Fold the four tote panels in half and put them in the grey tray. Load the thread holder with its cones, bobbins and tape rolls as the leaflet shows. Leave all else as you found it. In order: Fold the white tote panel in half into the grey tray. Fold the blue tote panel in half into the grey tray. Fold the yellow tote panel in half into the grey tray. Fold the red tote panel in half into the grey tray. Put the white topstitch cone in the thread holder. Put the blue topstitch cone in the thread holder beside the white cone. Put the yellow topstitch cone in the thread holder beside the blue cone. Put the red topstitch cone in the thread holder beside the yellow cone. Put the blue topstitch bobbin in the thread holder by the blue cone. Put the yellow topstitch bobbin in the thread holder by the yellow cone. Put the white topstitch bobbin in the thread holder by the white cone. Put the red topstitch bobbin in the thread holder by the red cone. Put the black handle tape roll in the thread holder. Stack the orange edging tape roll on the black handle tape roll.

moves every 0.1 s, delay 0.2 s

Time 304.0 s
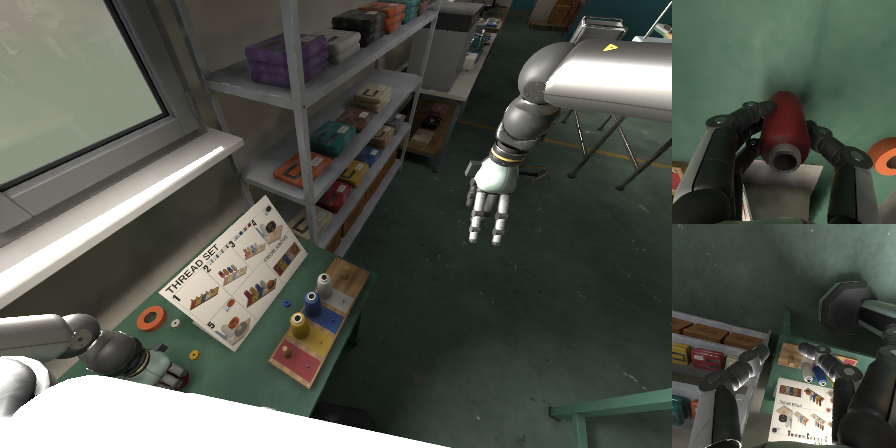C548 R582606357501600503483503401034t500473645i523603629m500525647r477602630e608517286 L385693286500600500410500544041t500530645i523484646m500472647r477483647e355557258

hold
L503492498
L505485498499499500500
L509480498e498493492
L515476498500500500500e499493492
L524476498
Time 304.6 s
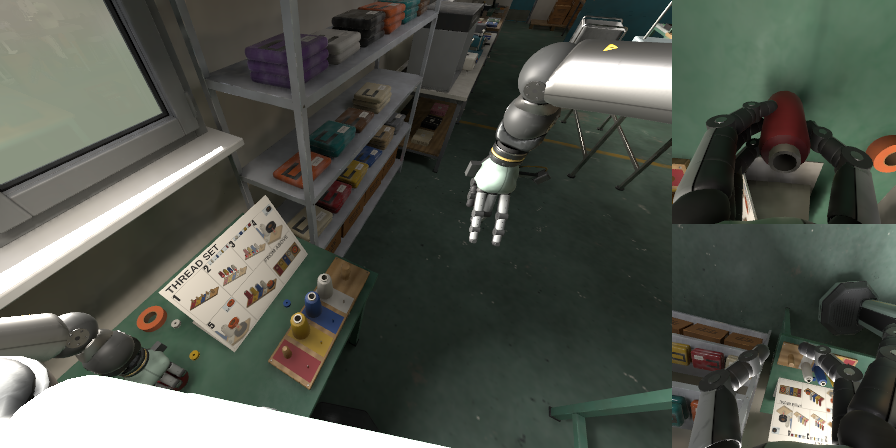C548 R582606357501600503483503401034t500473645i523603629m500525647r477602630e608517286 L386689286500600500410500543040t500530645i523484646m500472647r477483647e354555255

L530477499500501500500
L535479501
L536483502500501500500
L535486505500502500500
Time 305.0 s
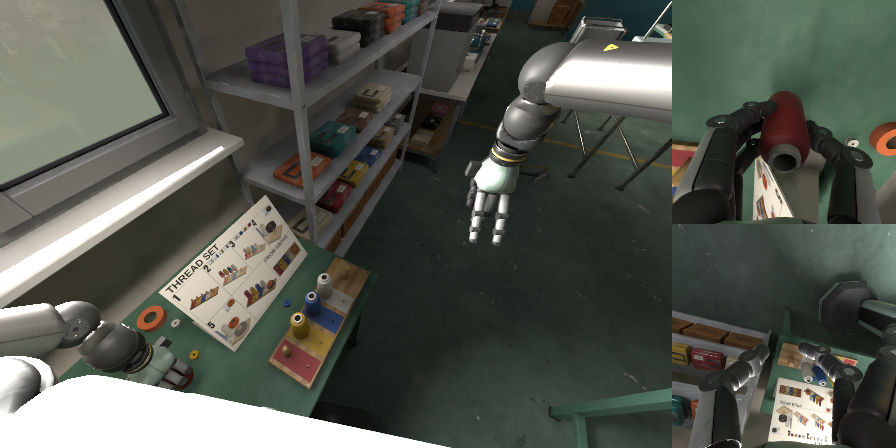C548 R582606357501600503483503401034t500473645i523603629m500525647r477602630e608517287 L397679286500600500410500544040t500530645i523484646m500472647r477483647e354554255

L535488507500502500500
L536489508500502500500
L537490509
L536491511500501500500
